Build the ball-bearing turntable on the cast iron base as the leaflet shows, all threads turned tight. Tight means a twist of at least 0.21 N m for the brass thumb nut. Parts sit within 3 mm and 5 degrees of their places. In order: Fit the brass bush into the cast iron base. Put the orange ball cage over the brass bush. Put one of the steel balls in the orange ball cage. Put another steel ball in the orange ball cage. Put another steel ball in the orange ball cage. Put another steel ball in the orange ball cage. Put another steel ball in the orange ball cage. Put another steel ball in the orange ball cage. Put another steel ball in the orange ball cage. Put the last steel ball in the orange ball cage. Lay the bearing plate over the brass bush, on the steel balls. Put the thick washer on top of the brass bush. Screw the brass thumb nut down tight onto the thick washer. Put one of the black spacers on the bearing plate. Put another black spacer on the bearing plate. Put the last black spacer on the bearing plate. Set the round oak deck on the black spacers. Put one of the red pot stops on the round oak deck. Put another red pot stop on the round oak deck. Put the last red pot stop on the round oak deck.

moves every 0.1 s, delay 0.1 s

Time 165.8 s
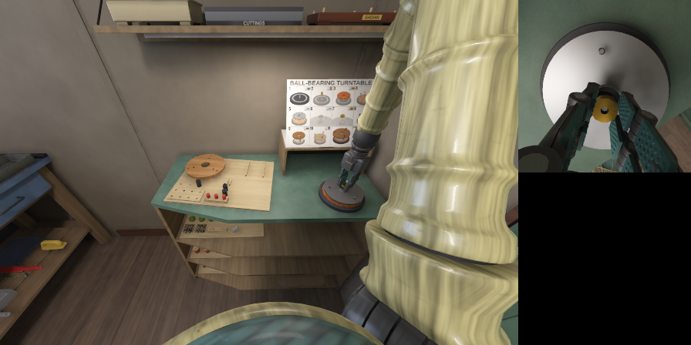C539 R594632394499600500549501413025e562475335

R500500500499550499500
R500500499499550499500
R500500500499550499500
R500500500499550500500
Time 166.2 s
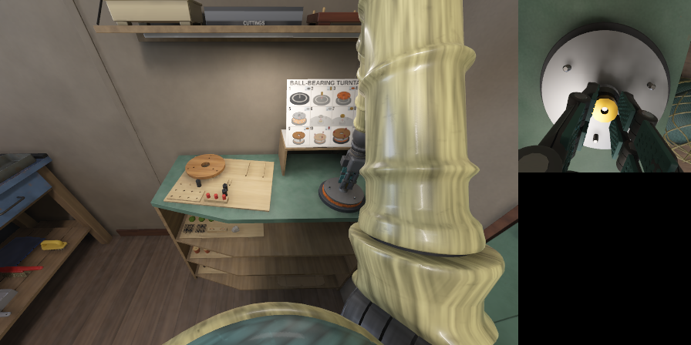C539 R594632394500600501475501403025e546478340

R500500499499551500500
R500500499499551500500
R500500499499550499500
R500500499498550500500
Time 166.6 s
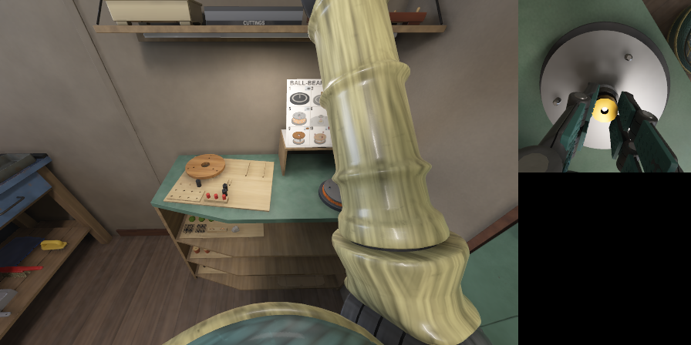C539 R593632394499600501414500448025e528485346

R500500499499550500500
R500500499499550499500
R500500499499550499500
R500500499499551500500e469530513
